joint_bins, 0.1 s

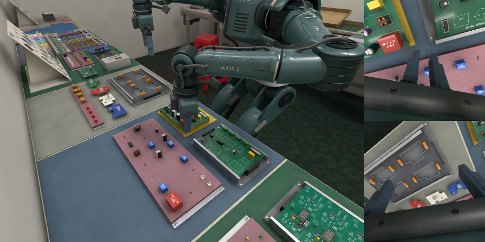R joints 98 14 -83 80 -84 101 -113, 485 -22 205, 0 0 -100, 0 100 0, 110. L joints 82 67 -86 104 86 -87 27, 442 339 67, 0 -1 -100, 17 98 -1, 17. Torso joints 336. Base. Camera 572 768 454, -20 -75 -63, -96 29 -4

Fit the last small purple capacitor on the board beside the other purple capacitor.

128 128 128 128 128 128 128 255 128 115 129 117 126 127 93 39 128 128 128 128
